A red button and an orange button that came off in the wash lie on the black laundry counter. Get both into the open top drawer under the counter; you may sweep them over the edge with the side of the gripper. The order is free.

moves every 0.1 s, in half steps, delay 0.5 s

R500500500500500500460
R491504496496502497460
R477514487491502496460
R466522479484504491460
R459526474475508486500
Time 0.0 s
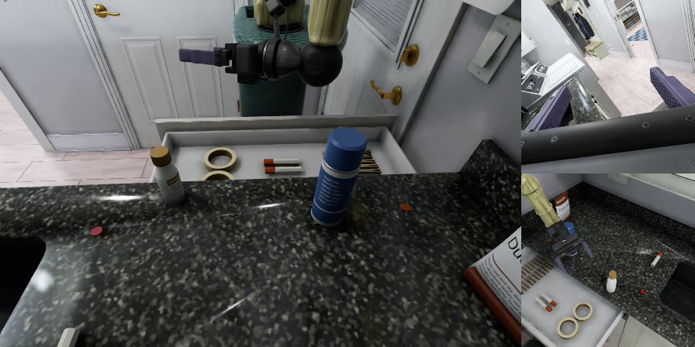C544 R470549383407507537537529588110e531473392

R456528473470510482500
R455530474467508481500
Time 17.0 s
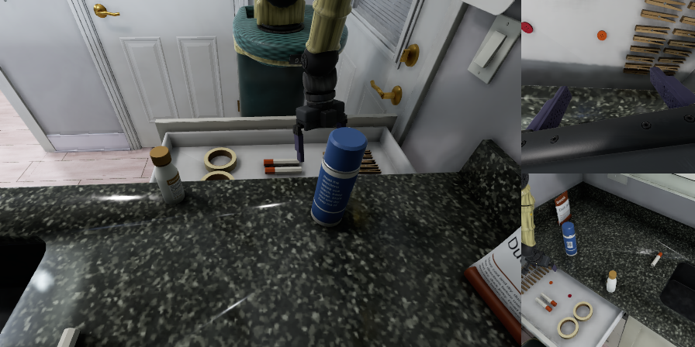C544 R539613382511596473592500539110e531479387

hold
hold
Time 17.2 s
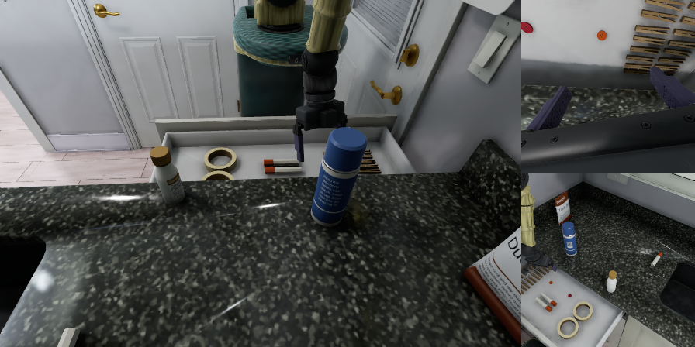C544 R539613382512596473592500539110e531479387

hold
hold
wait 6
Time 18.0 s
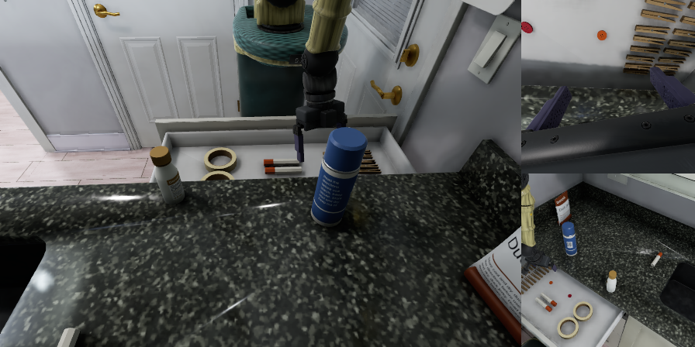C544 R539613382512596473592500539110e531479387

done
